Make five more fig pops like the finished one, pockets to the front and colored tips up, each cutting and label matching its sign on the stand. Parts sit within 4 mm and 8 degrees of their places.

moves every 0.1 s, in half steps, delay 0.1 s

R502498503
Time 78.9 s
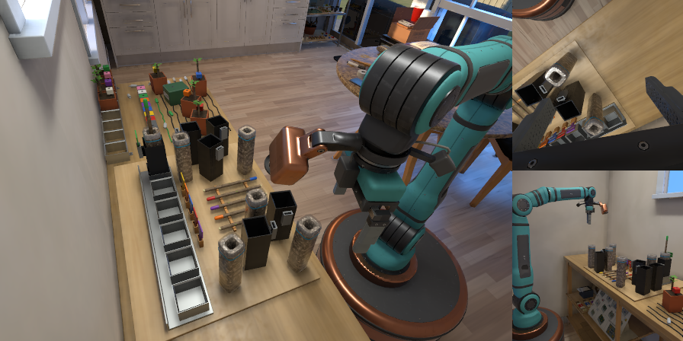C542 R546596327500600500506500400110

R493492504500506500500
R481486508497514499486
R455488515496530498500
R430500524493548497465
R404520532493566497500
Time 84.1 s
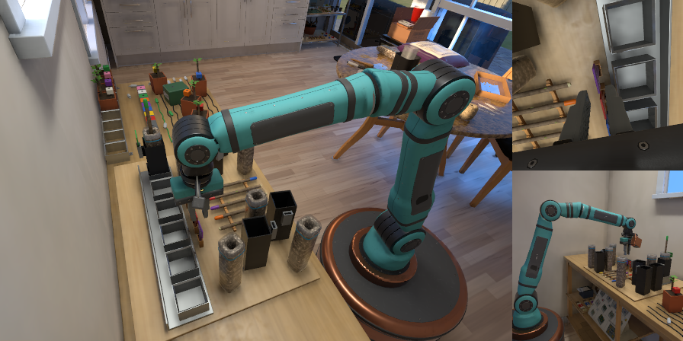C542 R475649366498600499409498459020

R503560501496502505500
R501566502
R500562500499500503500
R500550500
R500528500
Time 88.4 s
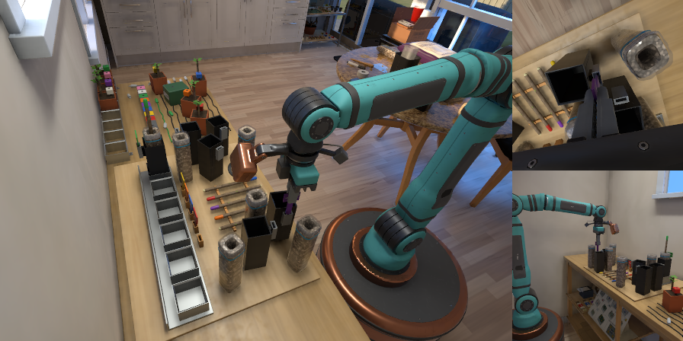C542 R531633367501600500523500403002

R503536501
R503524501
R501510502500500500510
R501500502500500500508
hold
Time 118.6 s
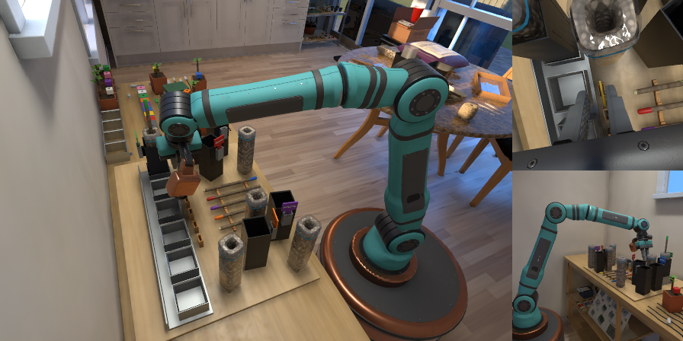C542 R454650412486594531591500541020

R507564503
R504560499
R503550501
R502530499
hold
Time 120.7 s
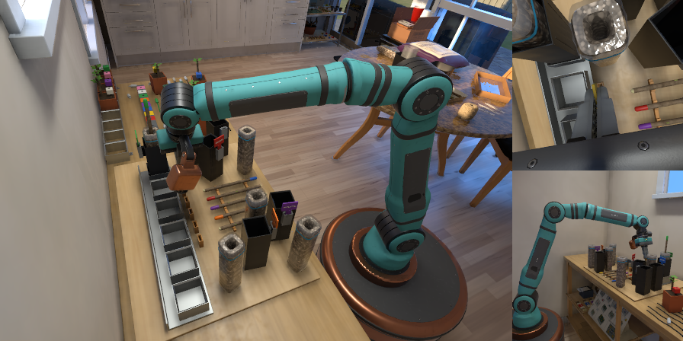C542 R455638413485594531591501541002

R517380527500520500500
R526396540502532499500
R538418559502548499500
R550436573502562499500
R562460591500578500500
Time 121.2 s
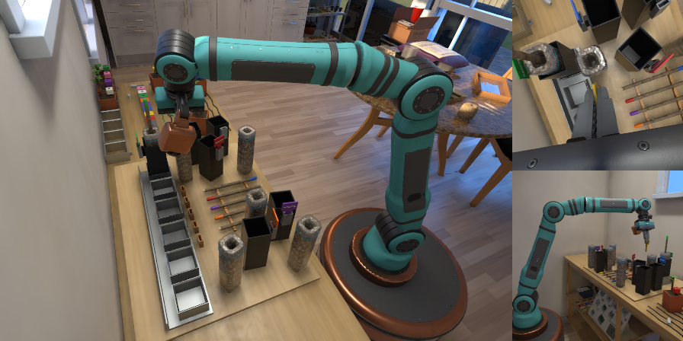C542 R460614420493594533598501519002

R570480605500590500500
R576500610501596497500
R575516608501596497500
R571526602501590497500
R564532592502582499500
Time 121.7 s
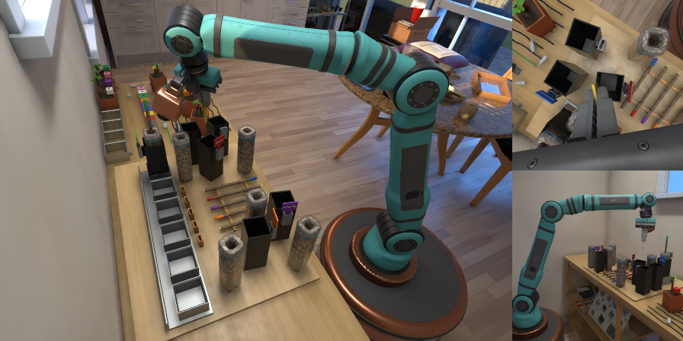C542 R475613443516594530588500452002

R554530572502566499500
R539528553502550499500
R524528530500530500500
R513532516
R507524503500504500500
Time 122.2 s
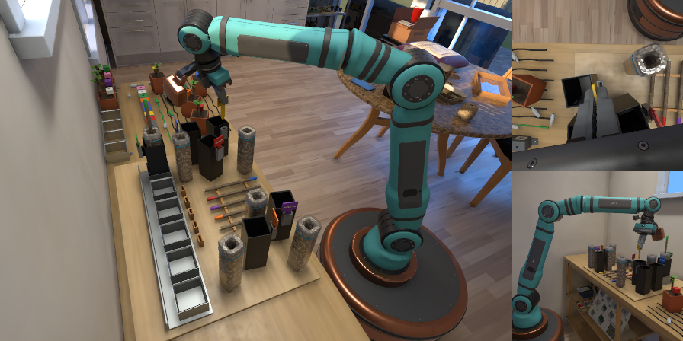C542 R484620457528594520560500420002

R503512498
hold
hold
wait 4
R502496496
hold
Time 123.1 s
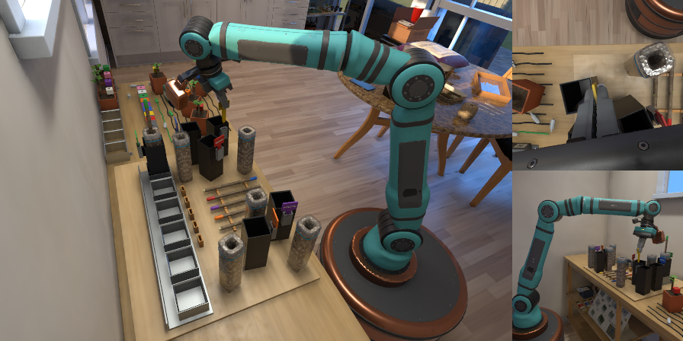C542 R484623457528594520559500419002

hold
hold
R501512497500502500500
R501526497
R501540497
R501542497
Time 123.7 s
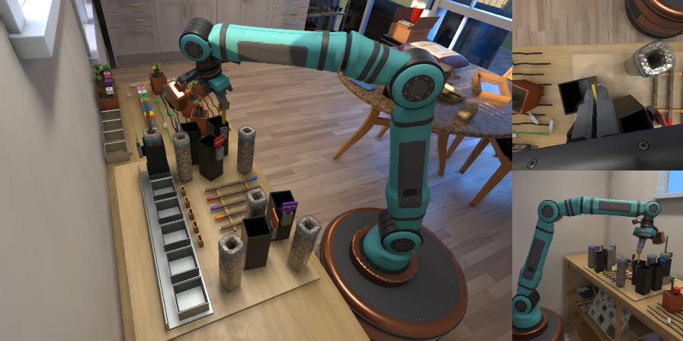C542 R484625457528594520558500419002

R502542499
R502542499
R502542499
R502536499
R503524498
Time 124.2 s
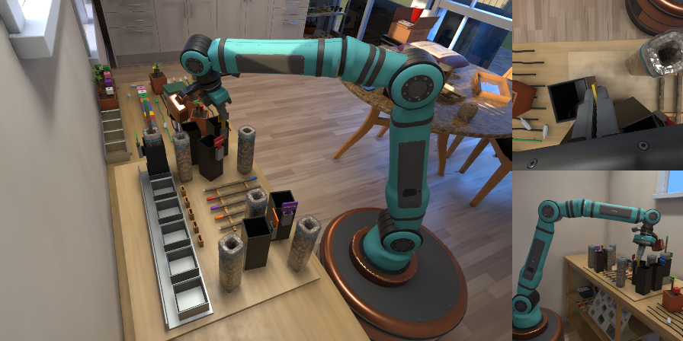C542 R483635457528594520558500419002

R503508498501500502510
R502498499501500502508
R501496497
hold
hold
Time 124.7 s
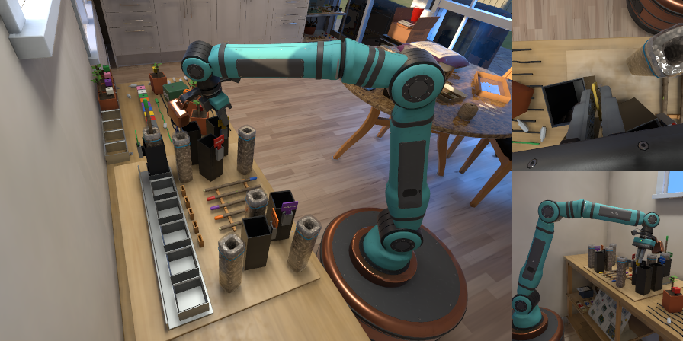C542 R483638457528594520558500419010

hold
hold
R503474501
R502450499
R502422499500502500500
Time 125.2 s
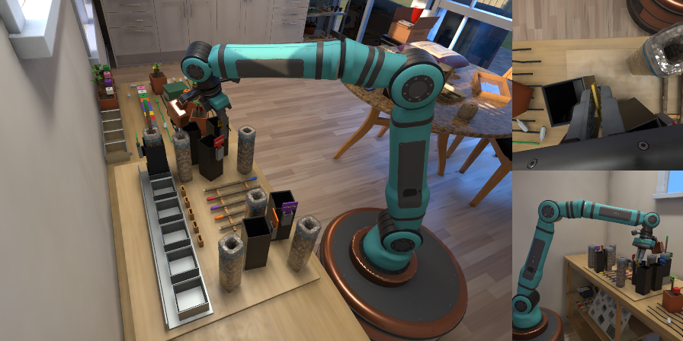C542 R483637457528594520558500419010

R501412494498506501510
R497418488499522506500
R494432476500540512536
R487450461502564518500
R482462450504584524500
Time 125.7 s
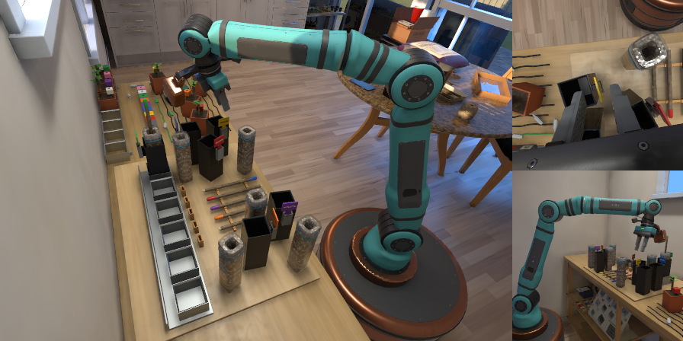C542 R483620454527595516545502411051

R477476443503596527500
R476490441502600529520
R475508443501600531500
R475524447500598529500
R479542454500586526500
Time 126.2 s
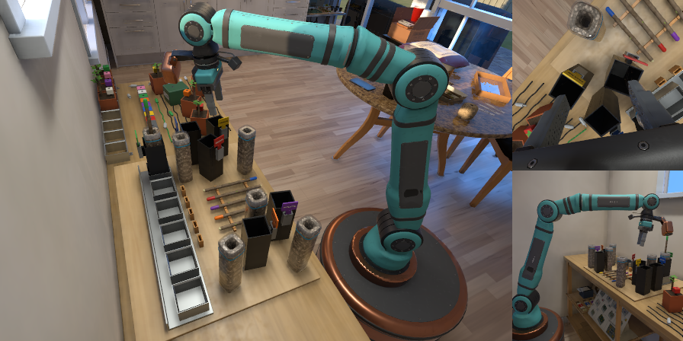C542 R477617442512599502472506404072

R482554462501570521500
R490558473502546513500
R495554484500526507500
R499536496
hold
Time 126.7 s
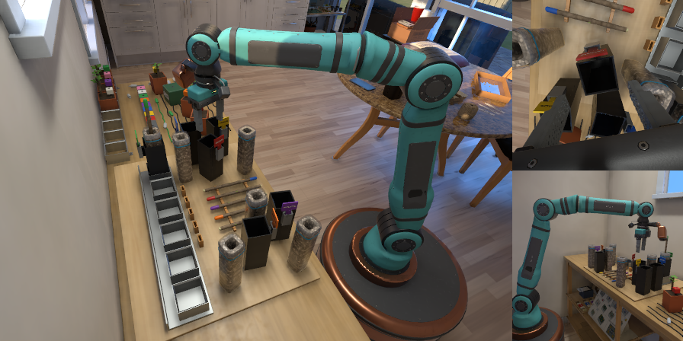C542 R474629436501600500435500424072

R502500499
hold
hold
R503520501
R503546501
R501572502
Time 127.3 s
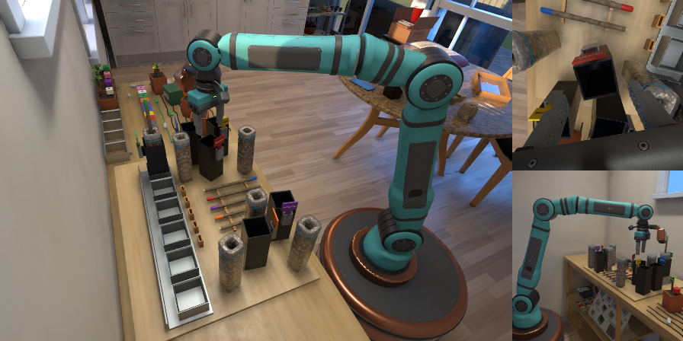C542 R474632436500600500435500424072

R502580499
R502574499
R502558499
R502534499
hold
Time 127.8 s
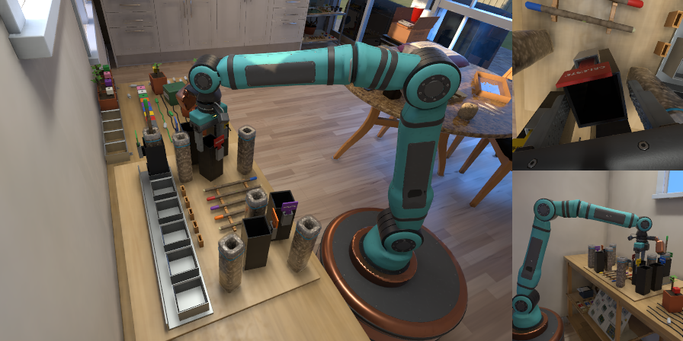C542 R474648436500600500435500424072

hold
hold
R502496499501500502483
hold
hold
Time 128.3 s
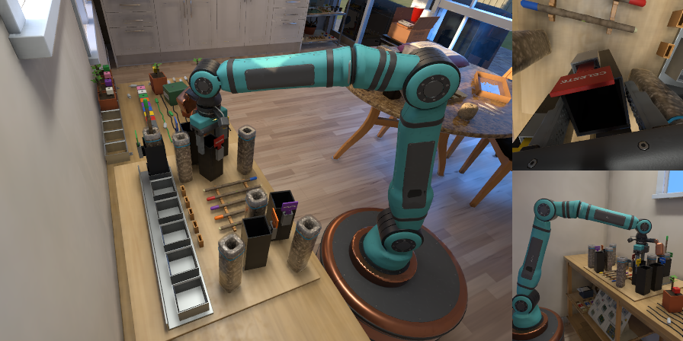C542 R474649436500600500435500424058

hold
hold
hold
R503474501
R503446501
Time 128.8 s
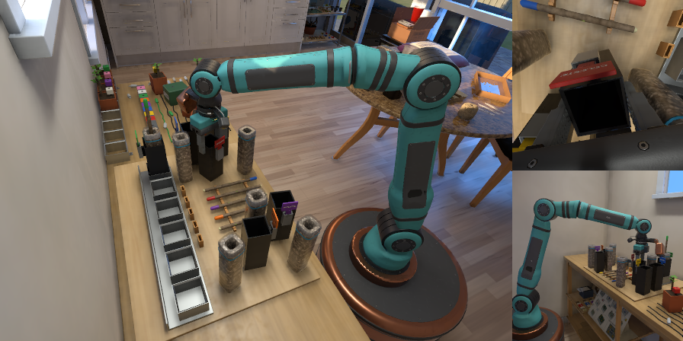C542 R474648436500600500435500424058

R503408501
R502384499
R502364499
R502358499
R502360499
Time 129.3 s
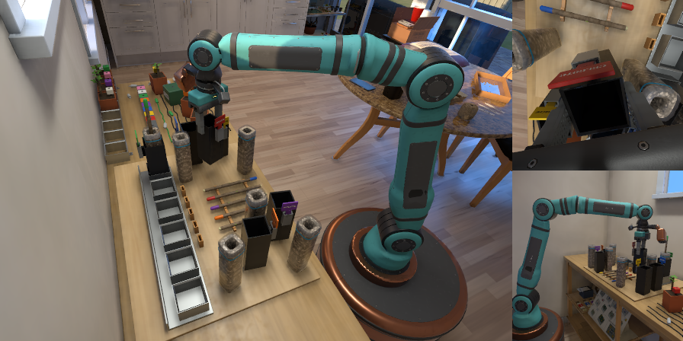C542 R474624436500600500435500424058

R501370497
R498392497499506498500
R492416491499516498500
R481438481500536500500
R466450470500558500500
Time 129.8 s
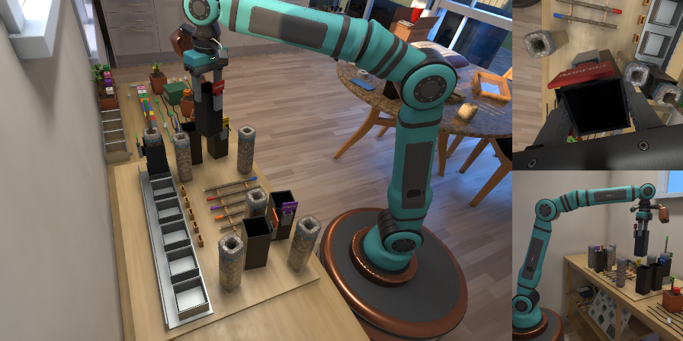C542 R472601435500600500428500431058

R456454457500582500500
R447460451500596500500
R442468447500604500500
R439476447500606500500
R439486447500608500500
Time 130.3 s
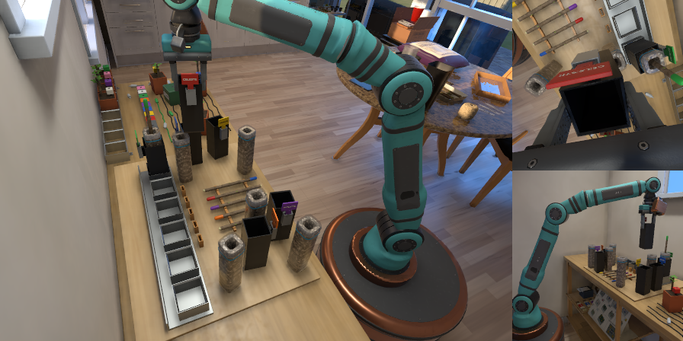C542 R461593424500600500400500495058

R439496447500608500500
R441510446499608498500
R442524447499606498500
R444546451500600500500
R449566454500592500500
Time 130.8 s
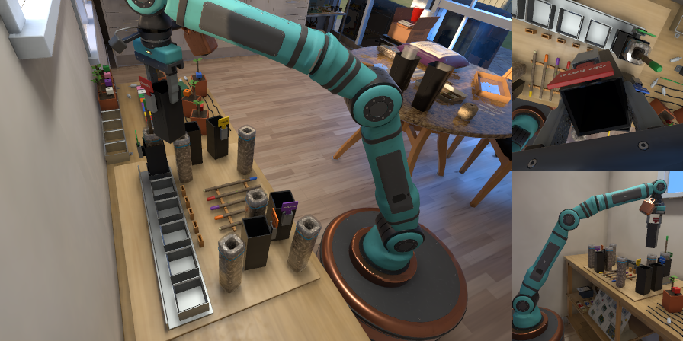C542 R448595414501600500423500564058

R460590464498574501500
R472606475498554501500
R486620485498532501500
R496620493
R501602497
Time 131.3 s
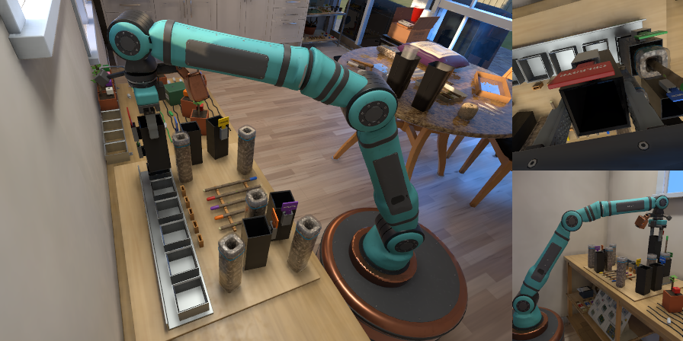C542 R440621407500600500461500592058

R503576501500500500500
R503542501
hold
hold
hold
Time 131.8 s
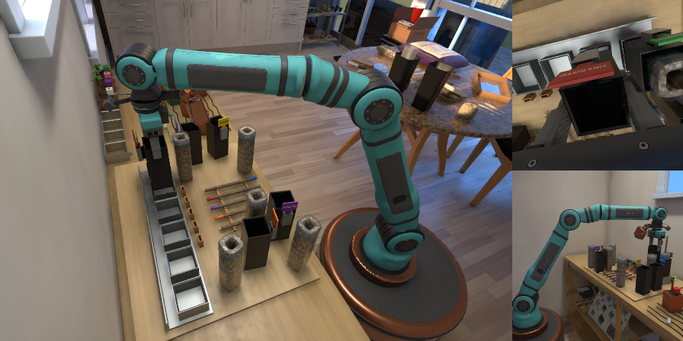C542 R440631407500600500461500592058

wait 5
R501512502
R501526502
R501540502
R503542501
R503544501
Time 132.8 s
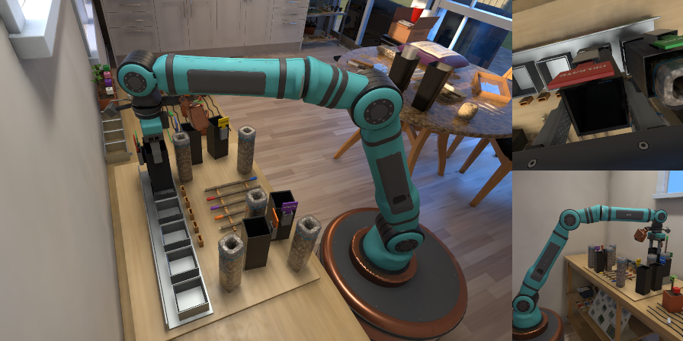C542 R440637407500600500461500592058

R503544501
R503542501
R503536501
R503524501
R502510499500500500510
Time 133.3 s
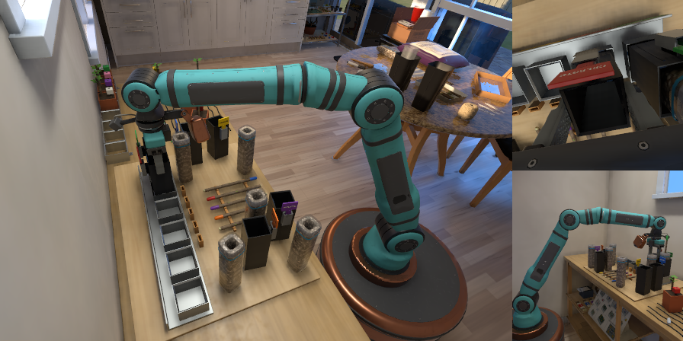C542 R440647407500600500461500592058

hold
hold
hold
hold
hold
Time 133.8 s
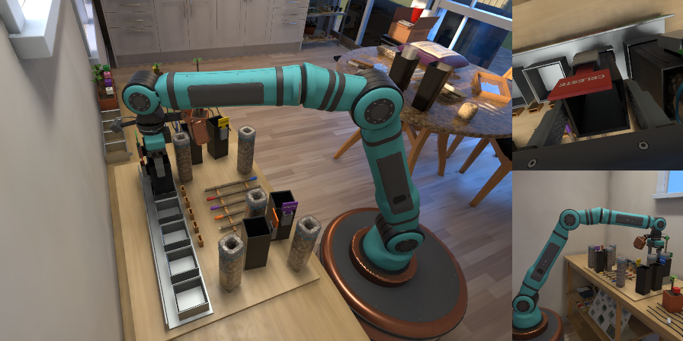C542 R440647407500600500461500592068

hold
R503474501
R503448501
R503412501
R501388502
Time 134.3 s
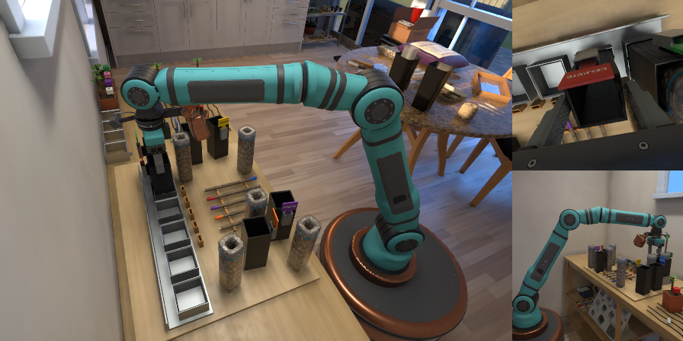C542 R440640407500600500461500592068

R501372502500498500500
R504370507500496500500
R513384516501486502500
R520402527501474502500
R532424546500458500500
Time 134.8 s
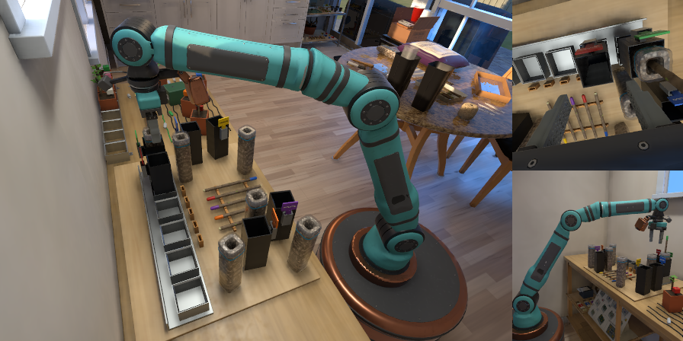C542 R442614410500600500454500589068

R543446563500444500500
R555472584500426500500
R566494598500412500500
R571514606500404500500
R573530608500402500504
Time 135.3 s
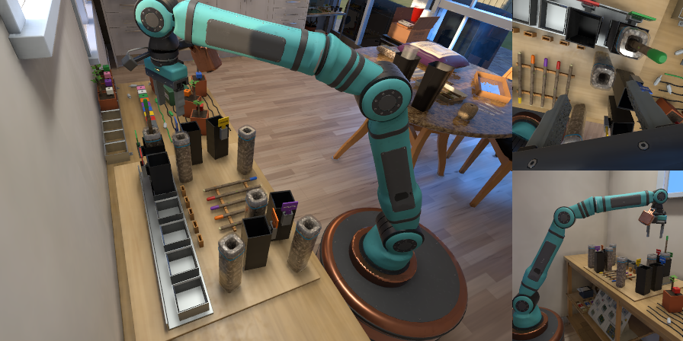C542 R453609428500600500414500550068

R570542607501404502500
R570550605501406502500
R569556603503408501500
R566560598503410501500
R561558589503418501500
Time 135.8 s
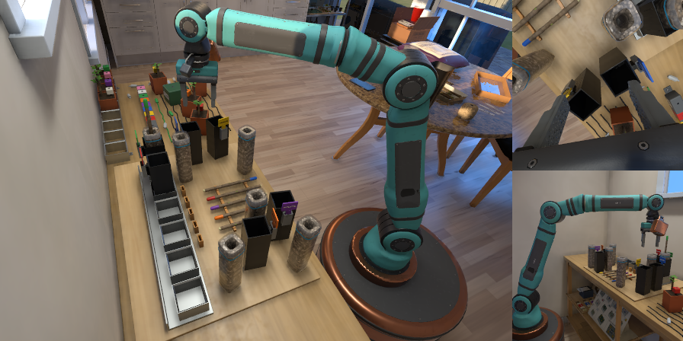C542 R468620452500600500402500480072

R554554579500428500500
R542542561500444500500
R530532543500460500500
R516516521503478501500
hold
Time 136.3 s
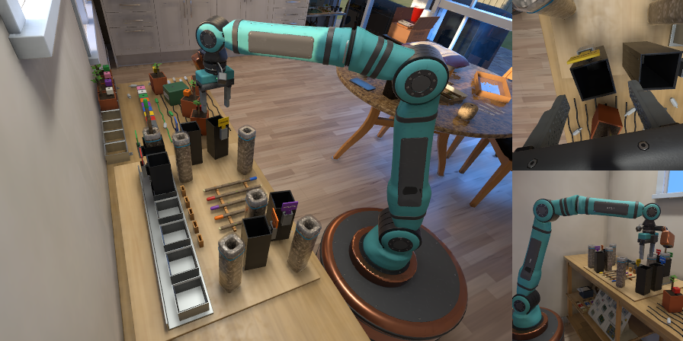C542 R476630464500600499418500443072

R503498501
hold
hold
R502520499
R502544499
R502570499
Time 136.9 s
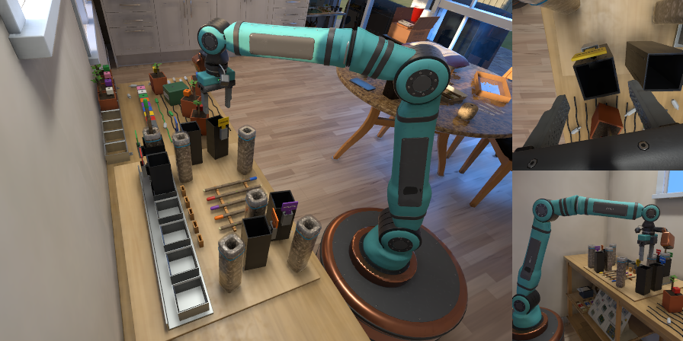C542 R476634465500600500419500442072

R503580498
R503574498
R503558498
R502532499
hold
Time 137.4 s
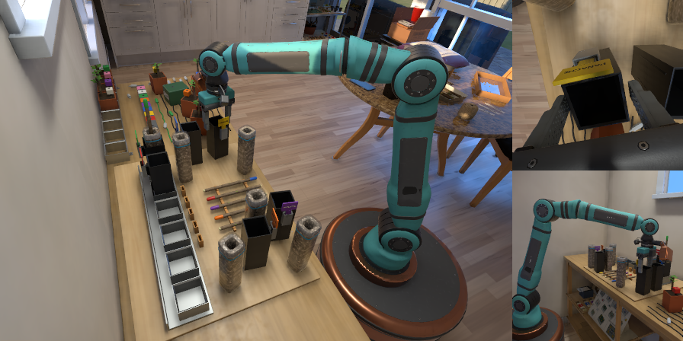C542 R476649465500600500419500442072

hold
hold
R502496499500500500483
hold
hold
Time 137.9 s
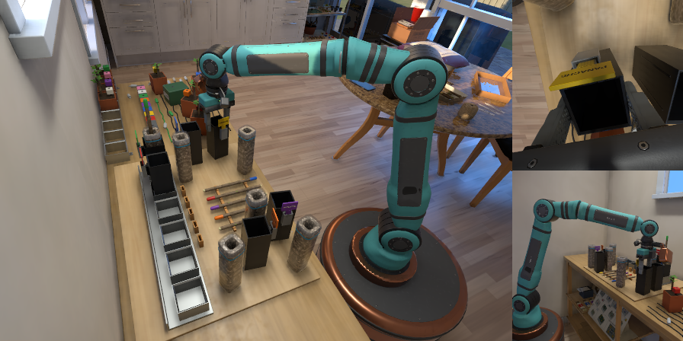C542 R476649465500600500419500442058

hold
hold
hold
hold
R502498496
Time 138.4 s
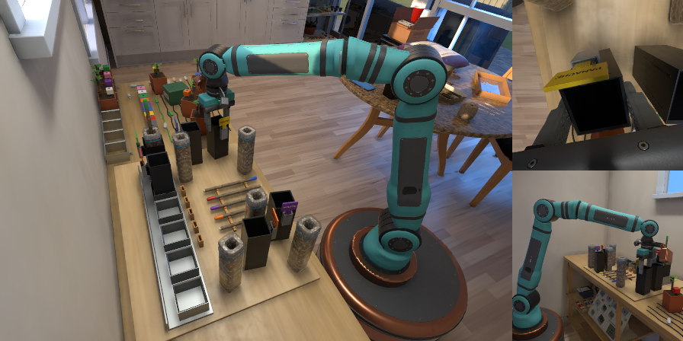C542 R476649465501600500419500442058

hold
hold
R502474496
R503446498498500501500
R502406499
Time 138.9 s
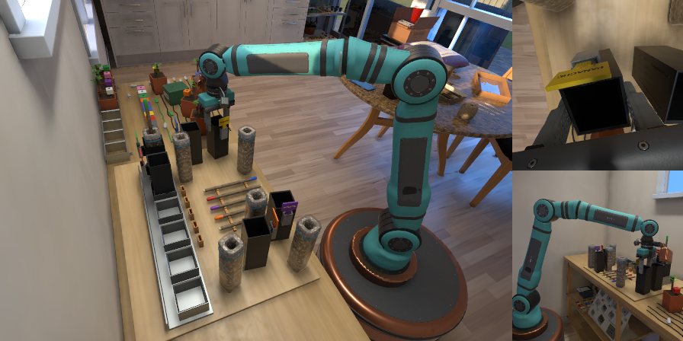C542 R476646465500600500419500442058

R503380498
R501364497
R502364496
R497376488500506500500
R493390474500516500500
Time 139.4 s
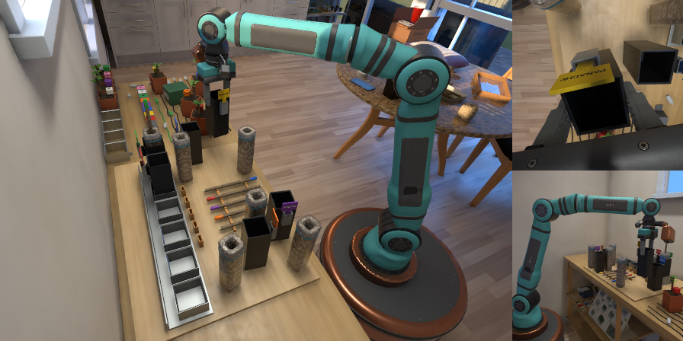C542 R476618465500600500418500442058

R484404446500534500500
R476412423500550500500
R467426398500566500500
R460440383500576500500
R458458372499582498500
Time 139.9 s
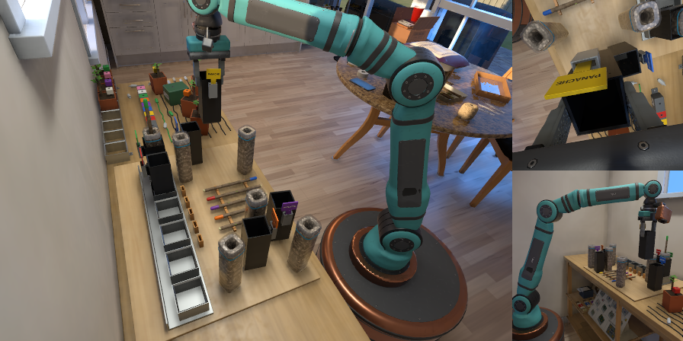C542 R470600448500600500402500478058

R457468368499584498500
R456480366498586501500
R455490365498586501500
R455500365498586501500
R456510366499586498500
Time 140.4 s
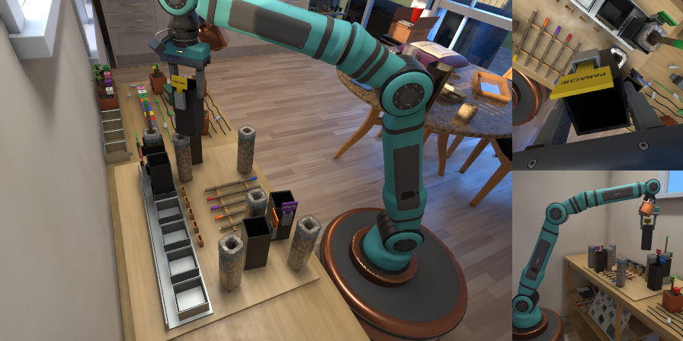C542 R460596418499600500410499543058

R455520369499586498500
R456530374498584501500
R462542386498574501500
R468554404498562501500
R479566435497544499500
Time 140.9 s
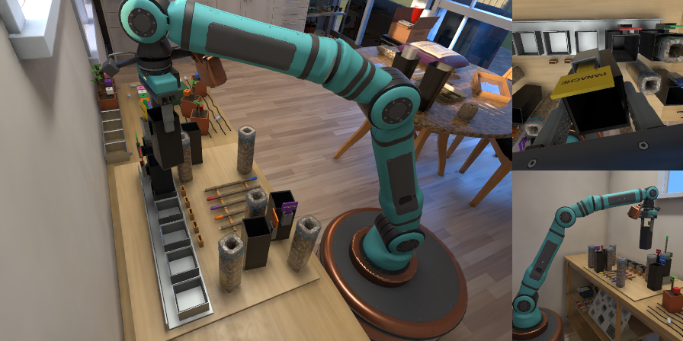C542 R452602393500600501446499584058

R488580463498528501500
R496598486
R499610496
R503600501
R503578501
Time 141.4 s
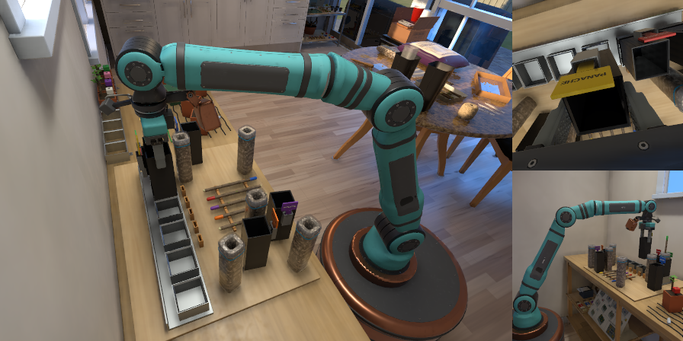C542 R449625386499600500461500592058

R504542502
hold
hold
hold
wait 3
R501498502
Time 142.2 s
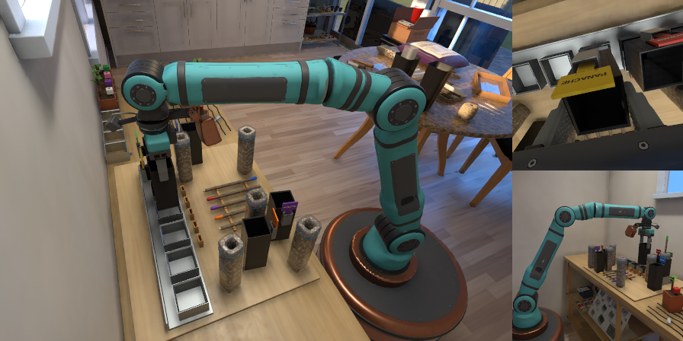C542 R449631386499600500461500592058

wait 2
R501510502
R501526502
R501540502
R501544502
R503544501
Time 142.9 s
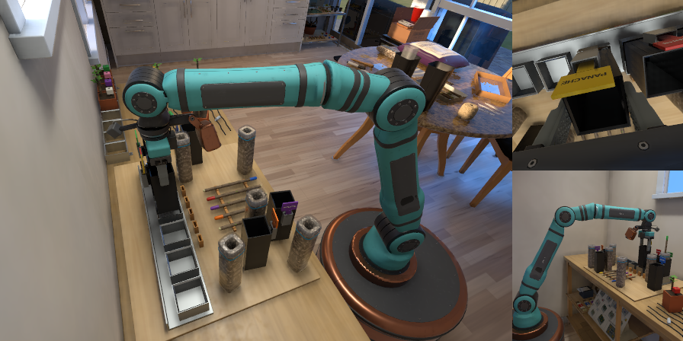C542 R449637387500600500461500592058

R503544501
R503542501
R501536502
R501524502
R501510502500500500510
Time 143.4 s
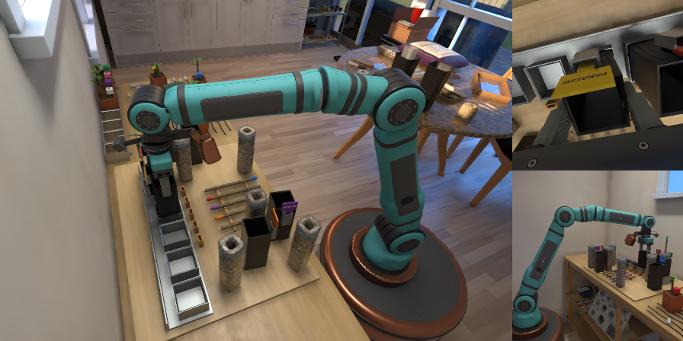C542 R449647387500600500461500592058

hold
hold
hold
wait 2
R503476501
R503454501
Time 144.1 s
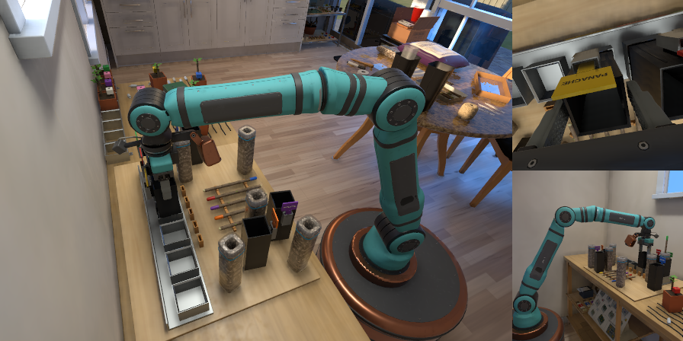C542 R449647387500600500461500592068

R503428501
R503422505
R503430522498500504500
R503446546497498507500
R507460577494498513500
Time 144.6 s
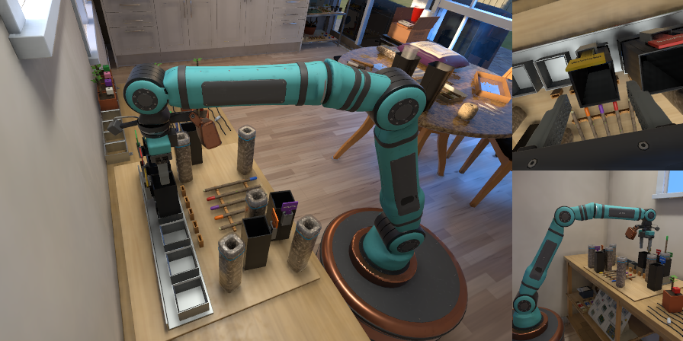C542 R449632390498600499461500592068

R509468599492496517500
R511474617490496521500
R511480624490494521495
R510486622493494522500
R510490615491496520500
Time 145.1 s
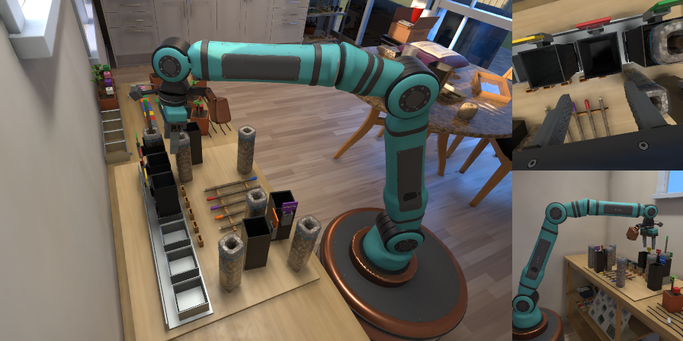C542 R451627414484598491457501590063

R508490593494498516500
R507494569496498512500
R503496538
R504496514501500504500
hold
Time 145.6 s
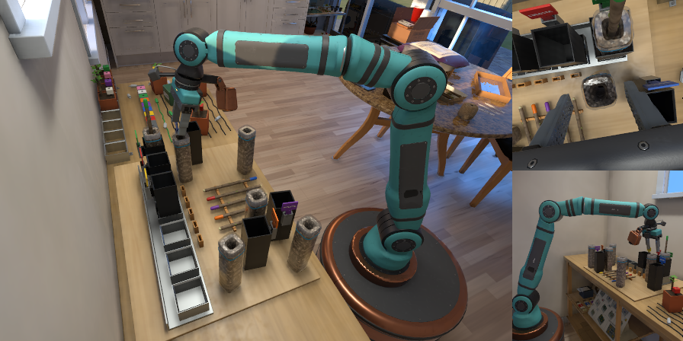C542 R452626429476596488455500590063

hold
R502498499
hold
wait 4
R502516496
R502536496
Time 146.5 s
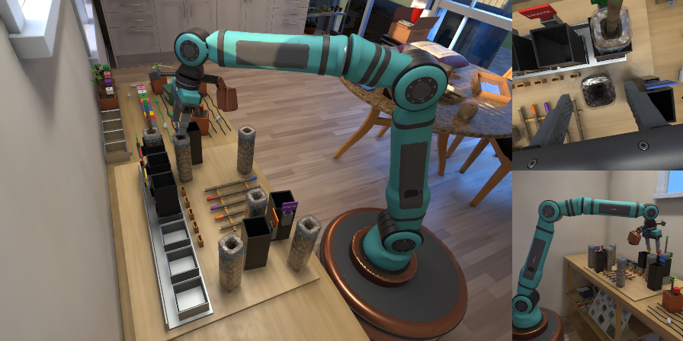C542 R452627429475596488456500590063

R502558496
R502562499
R503558498
R503546498
R502526499
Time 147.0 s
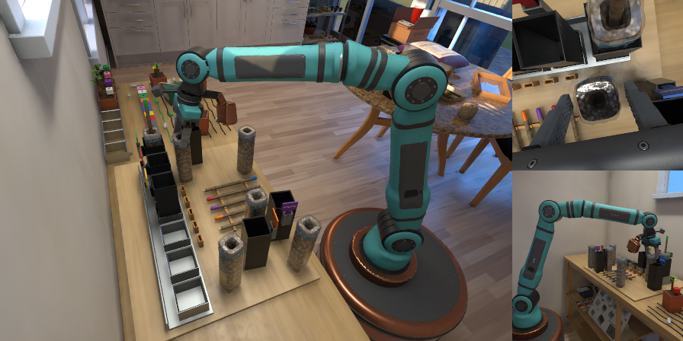C542 R452640428475596488456500590063

R502510499
hold
R502496499500500500476
hold
hold
